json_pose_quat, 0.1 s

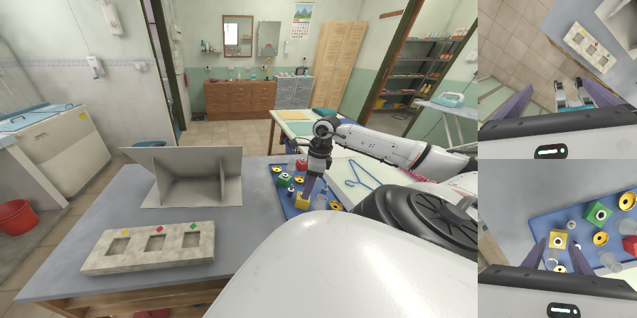R 195 -574 88, 0 1 -100, 29 -96 0, 58. L 426 112 391, 0 0 -100, 0 -100 0, 128. Base. Head -52 34. Camera 125 -69 536, 51 -65 -57, -78 -62 0
{"right": {"position": [0.195, -0.574, 0.088], "rotation": [0.003, -0.989, -0.146, -0.001], "gripper": 0.058}, "left": {"position": [0.426, 0.112, 0.391], "rotation": [0.000, 1.000, 0.000, 0.000], "gripper": 0.128}, "base": [0.000, 0.000, 0.000], "head": [-0.901, 0.601]}

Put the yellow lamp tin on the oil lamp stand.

{"right": {"position": [0.196, -0.575, 0.085]}, "head": [-0.899, 0.601]}
